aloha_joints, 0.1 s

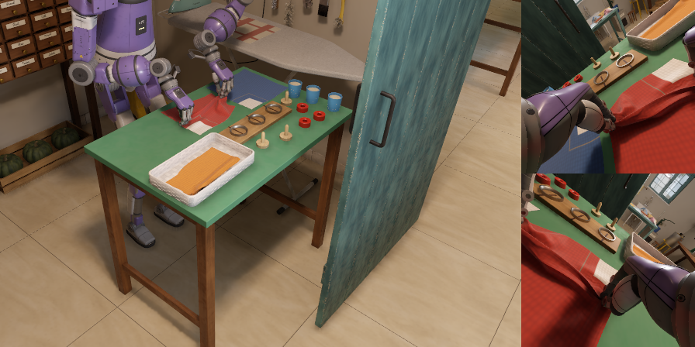R joints 2 12 -35 119 -20 -72 38, 320 -49 814, 0 0 -100, 100 2 0, 0, tips 15 38 122, 22 47 124, 4 45 124, -13 47 122. L joints 59 56 -98 130 2 -74 95, 320 153 850, -1 -1 -100, -100 -2 1, 0, tips 15 -41 126, 22 -53 127, 8 -51 126, -13 -47 122. Torso joints 511. Base. Camera 1549 -1184 1853, -47 63 -61, 77 63 5
[1.036, 0.979, -1.709, 2.275, 0.042, -1.297, 1.656, 0.00, 0.015, -0.041, 0.126, 0.022, -0.053, 0.127, 0.008, -0.051, 0.126, -0.013, -0.047, 0.122, 0.032, 0.203, -0.615, 2.070, -0.343, -1.257, 0.656, 0.00, 0.015, 0.038, 0.122, 0.022, 0.047, 0.124, 0.004, 0.045, 0.124, -0.013, 0.047, 0.122, 0.511, 0.000, 0.000, 0.000]

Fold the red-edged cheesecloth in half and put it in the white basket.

[1.037, 0.979, -1.708, 2.275, 0.043, -1.296, 1.656, 0.00, 0.021, -0.086, 0.100, 0.018, -0.026, 0.112, 0.005, -0.037, 0.118, -0.013, -0.047, 0.122, 0.033, 0.203, -0.615, 2.068, -0.343, -1.256, 0.656, 0.00, 0.021, 0.075, 0.103, 0.017, 0.024, 0.111, 0.005, 0.034, 0.118, -0.013, 0.048, 0.122, 0.511, 0.000, 0.000, 0.000]
